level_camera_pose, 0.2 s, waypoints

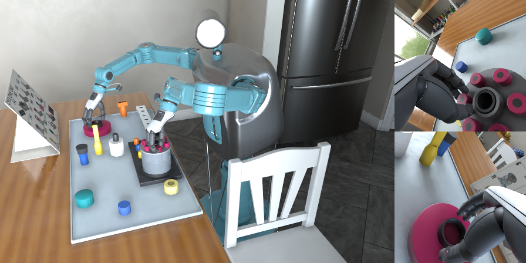R -474 747 1437, 0 100 0, -52 0 -85, 65, tips 15 7 125, 21 86 125, 4 87 126. L -146 659 1069, 2 100 -4, 52 2 85, 19, tips 15 -28 124, 21 -62 125, 4 -63 125. Base. Camera 804, 0 49 87, 100 0 0
R382687609500600500448500415065t500500500i500500500m500500500 L464665517502600496552502585019t500500500i500500500m500500500 B500500500

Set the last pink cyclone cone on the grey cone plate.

R381688609500600500448500415045t500511500i500489500m500488500 L463662517502600496552502585025t500504500i500495500m500495500
